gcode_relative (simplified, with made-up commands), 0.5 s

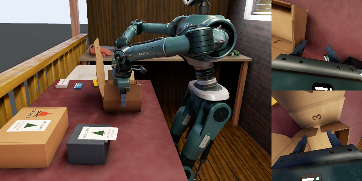R 444 -128 96, 7 1 -100, -100 5 -7, 69. L 455 247 112, 0 -24 -97, 4 97 -24, 70. Base. Camera 523 1174 476, -12 -94 -33, -99 13 1

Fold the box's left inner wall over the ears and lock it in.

T1 G91 G1 X0.0 Y0.0 Z0.0 A0.0 B0.0 C0.0 S71.4
T2 G91 G1 X-4.5 Y-74.4 Z17.2 A10.9 B-0.4 C0.0 S82.4
